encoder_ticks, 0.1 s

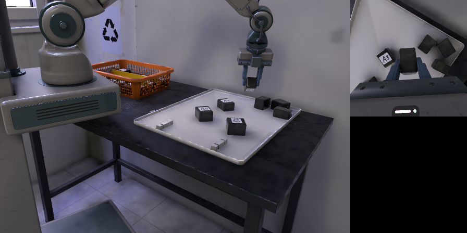R joints 11 50 -20 82 35 50 84, 641 -209 114, 14 15 -98, 75 -66 1, 37. Torso joints 521. Base. Camera -158 -853 379, 54 75 -38, 82 -58 3
2178,2620,1824,2986,2446,2618,3006,37,521,0,0,2048

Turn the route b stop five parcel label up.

1948,2641,1710,2992,2235,2638,3091,33,521,0,0,2048
